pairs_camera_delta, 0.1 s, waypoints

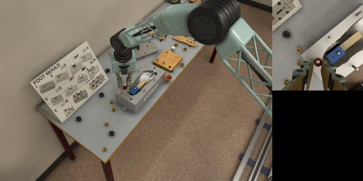R -66 -22 1321, -1 62 79, 99 -8 8, 21. Base. Camera 1187, 1 -62 -79

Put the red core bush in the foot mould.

position x=+14 y=-2 z=+9 rotation rx=+0.0 ry=-6.1 rz=-8.2 grip=-9 | base forward=+0 left=+0 turn_left=+0.0
